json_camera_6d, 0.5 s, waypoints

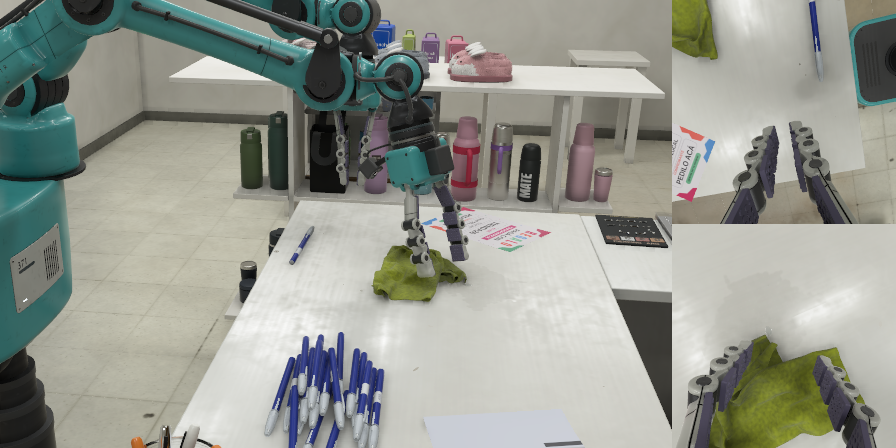R 148 46 1141, 25 96 11, -69 25 -68, 67. L 28 -85 1352, -2 97 24, -99 -5 12, 15. Camera 1402, 1 -94 -35
{"right": {"position": [0.148, 0.046, 1.141], "rotation": [0.684, -0.095, -0.724, -0.687, 0.251, -0.682], "gripper": 0.067}, "left": {"position": [0.028, -0.085, 1.352], "rotation": [-0.131, 0.238, -0.963, -0.991, -0.049, 0.123], "gripper": 0.015}}

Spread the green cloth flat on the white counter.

{"right": {"position": [0.152, 0.069, 1.143], "rotation": [0.652, -0.082, -0.754, -0.722, 0.238, -0.650], "gripper": 0.067}, "left": {"position": [0.028, -0.086, 1.352], "rotation": [-0.131, 0.234, -0.963, -0.991, -0.045, 0.124], "gripper": 0.015}}
